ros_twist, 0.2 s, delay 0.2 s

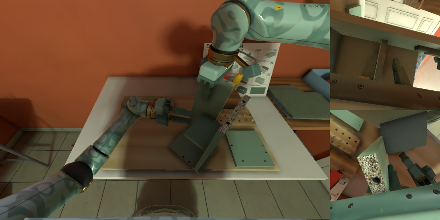R 456 -141 270, 0 0 -100, -73 69 0, 15. L 422 -87 187, -25 -97 2, 1 2 100, 34. Base. Head 0 50. Camera 149 0 555, 64 0 -77, 0 -100 0

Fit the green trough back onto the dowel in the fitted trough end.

right_twist: {linear: {x: -0.001, y: 0.001, z: -0.009}, angular: {x: -0.01, y: -0.01, z: 0.00}}
right_gripper: {position: 0.000}
left_twist: {linear: {x: 0.000, y: 0.000, z: 0.000}, angular: {x: 0.00, y: 0.00, z: 0.00}}
left_gripper: {position: 0.034}
cmd_vel: {linear: {x: 0.000, y: 0.000}, angular: {z: 0.00}}
head: {pan: 0.00, tilt: 0.00}
